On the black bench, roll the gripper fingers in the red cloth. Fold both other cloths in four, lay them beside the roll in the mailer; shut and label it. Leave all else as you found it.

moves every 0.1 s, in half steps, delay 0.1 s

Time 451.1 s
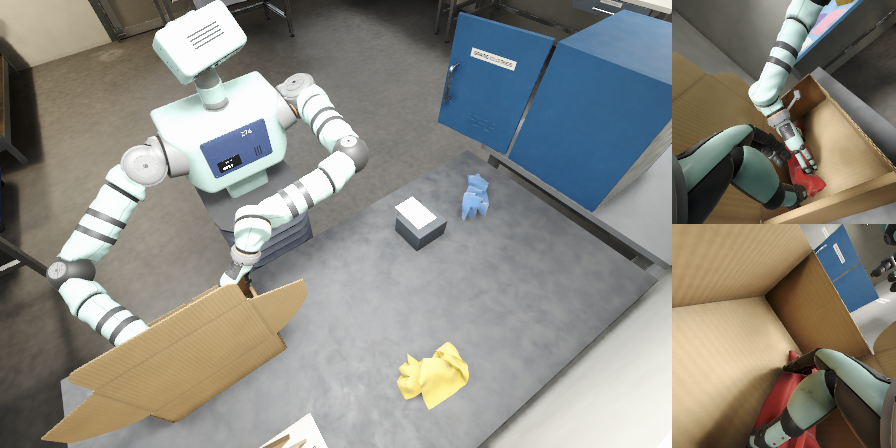C552 R409726316509599487582500557081t514495603i518587605m503589605e332661348 L427684342500600499563500578035t512484604i518437605m503437605e499635407

R504496499495500496500
hold
hold
hold
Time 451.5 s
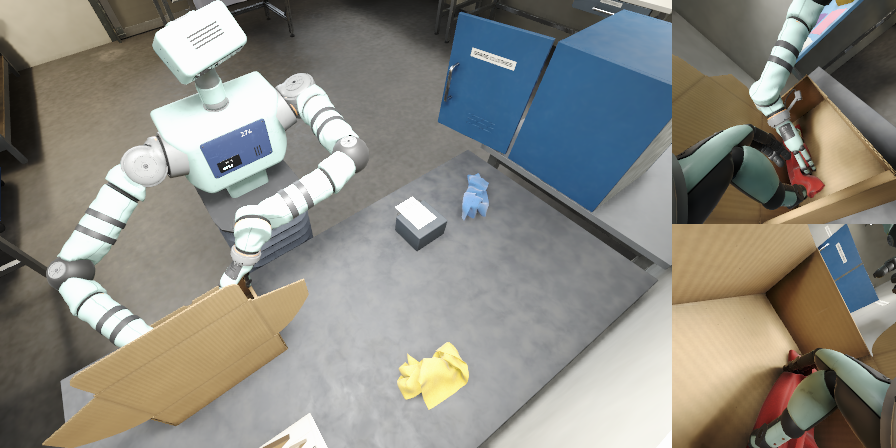C552 R409726316511598485582500557080t513495604i518587605m503589605e331661348 L427684342500600499563500578035t512484604i518437605m503437605e499635407

hold
Rt498500500
hold
hold
hold
hold
hold
hold
hold
Rt499500500
hold
hold
hold
hold
hold
hold
Rt499501500
hold
hold
Rt499500500
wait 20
R498496504
R494494509
R492494516t500499500
R489492521t500497500
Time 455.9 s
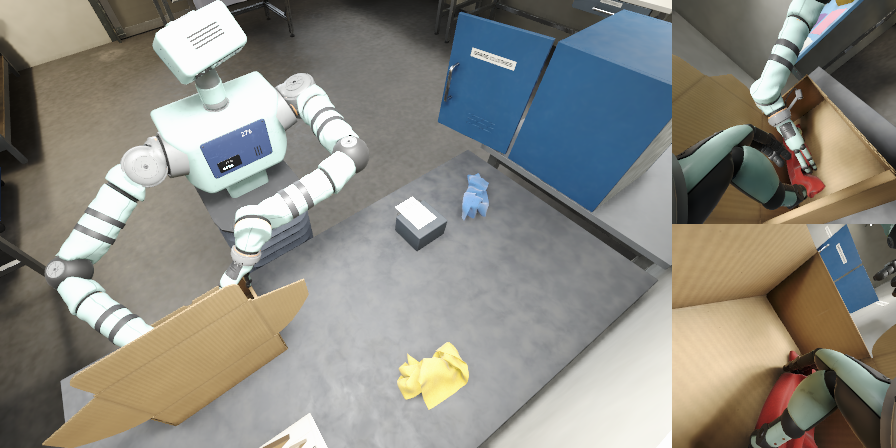C552 R408725317511598484582500557080t513495604i518587605m503589605e330661349 L427684342500600500563500578035t512484604i518437605m503437605e499635407

R485486524501502502500t500496500
R486480521503506500500t500496500
R485466517507514502500
R484452512511520504500
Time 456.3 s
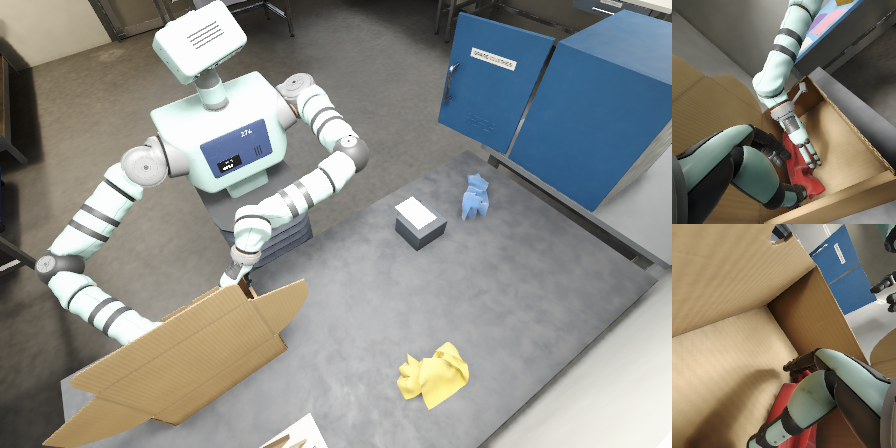C552 R405721321509599486585500552081t512490603i518587605m503589605e324656351 L427684342500600499563500578035t512484604i518437605m503437605e499635407

R483446511512524506500e481450502
R483446508512526506500t500502500i499500500m500498500
R484452505508526504500t500504501i500498501
R485456504507528502500t500501500m500497500
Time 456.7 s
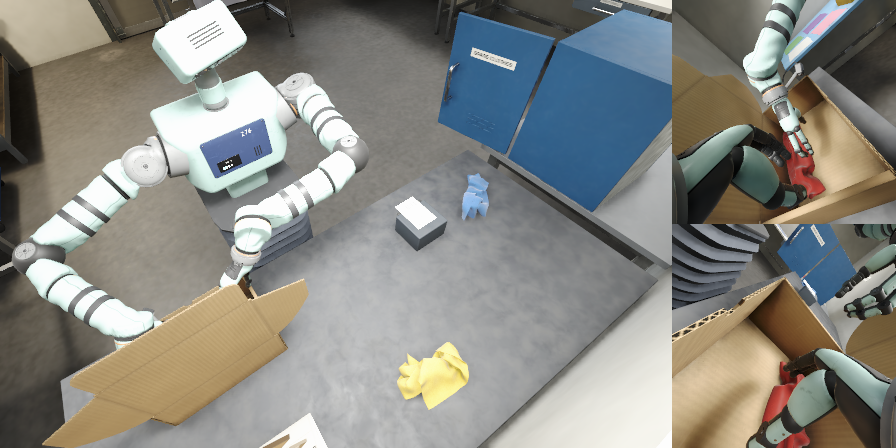C552 R401710323503600493594500535081t513492604i518587605m503588605e320645352 L427684342500600500563500578035t512484604i518437605m503437605e499635407

R485460504506532501500t500502500i500498500m500497500
R486462501504534499500t500503501m500497501
R484462499504534499500t500505501
R484464499503534500500t500511501i500496501m500496500
